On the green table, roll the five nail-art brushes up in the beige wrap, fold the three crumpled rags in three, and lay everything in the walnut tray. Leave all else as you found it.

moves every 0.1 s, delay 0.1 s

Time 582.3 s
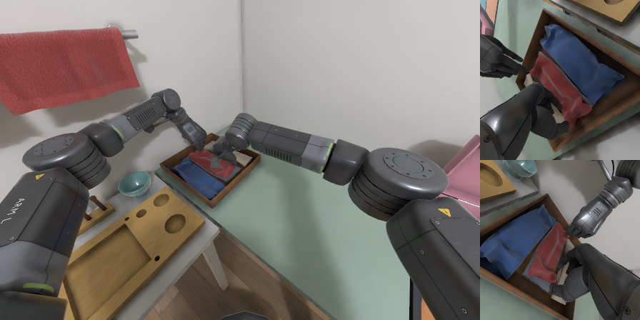C541 R485602365518595524422499562021t515522624i515572626m506544574r490540566l479539559e560554294 L447603392490583555428456554014t515473624i515432625m506456574r490460566l478461560e413552309 E512532

R495508506500500500500 L498504495t500496500i500504500
R495510506 L498506495t500496500i500504500
R495511505 L498507496t500496500i500504500
R496512504 L498508497500500501500t499496500i500504500
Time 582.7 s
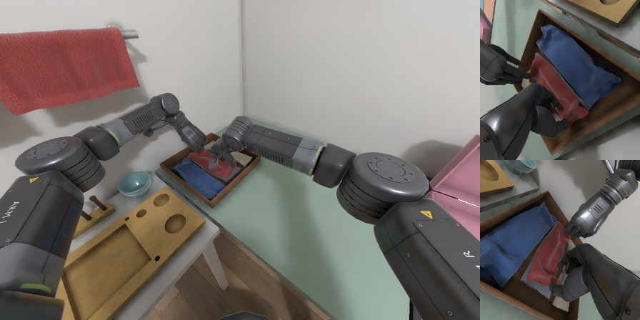C541 R482606368518595524422499562021t515522624i515572626m506544574r490540566l479539559e555557294 L446606391490583555428456553007t515468624i515437625m506456574r490460566l478461560e410553308 E512532

R497512503500500499500 L499508497t499496500i500505500
R499513502 L500508497t500496500i501505500
R499512501e492504499 L500507497t500496500i500505500
R500510500 L501507498t501490497i501510497m500500499r500500499l501500499
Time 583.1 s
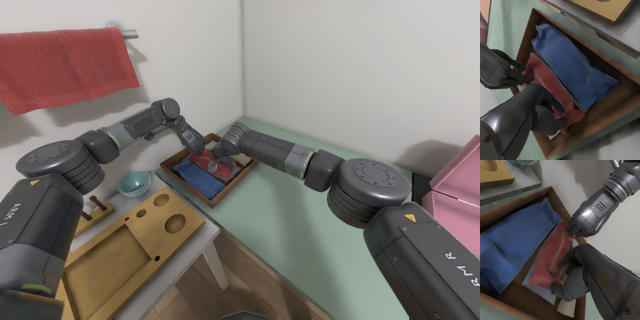C541 R482611370519595523422500562021t515522624i515572626m506544574r490540566l479539559e552559294 L446609391490583555428455553000t515464624i516442625m506456574r490460566l478461560e410554308 E512532

R500507499 L501506498t500499500i500501500m500501500r500500501l501500500
R501504499 Lt501493498i501507498m500500499r500500499l500500499
R501501499 L501500499501500500500t501489496i502511496m500500497r500500497l500500497
Lt502486494i503514494m500500497
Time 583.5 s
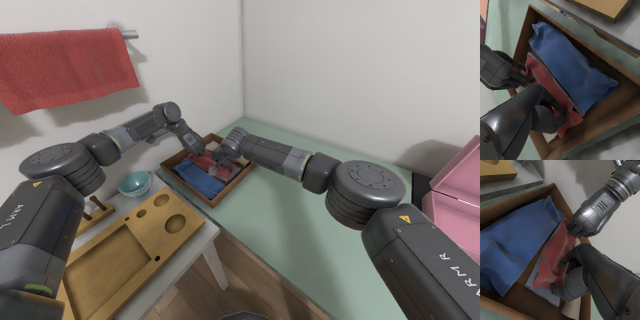C541 R481614370519595523422500562020t515522624i515572626m506544574r490540566l479539559e551560294 L446612391490582556428455553000t515460623i517447625m506456573r490460565l479461558e410556308 E512532

Lt501489496i502510496m500500497r500500497
Lt500505502i499495502m500500503r500500502l500500502
Lr500500502l500500502
Rt500494500i500505500 L500498499
